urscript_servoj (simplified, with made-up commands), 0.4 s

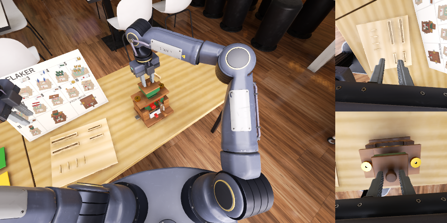R joints -5 63 56 64 119 -93 -154, 532 27 219, -1 -2 -100, 50 -86 1, 31. L joints 77 0 53 97 -18 75 -108, 345 423 296, 0 -1 -100, 100 5 0, 25. Torso joints 492. Base. Camera 42 -6 732, 53 -6 -84, -11 -99 0
right: servoj([-0.0825, 1.1032, 0.9727, 1.1250, 2.0742, -1.6207, -2.6809])
right: rq_move(183)
left: servoj([1.3449, -0.0047, 0.9183, 1.6997, -0.3183, 1.3049, -1.8875])
left: rq_move(197)
set_torso([0.492])
set_base([0.000, 0.000, 0.0000])

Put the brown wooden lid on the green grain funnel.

right: servoj([-0.0565, 1.0314, 0.9892, 1.0972, 2.1118, -1.6863, -2.6569])
set_base([0.000, 0.000, 0.0001])
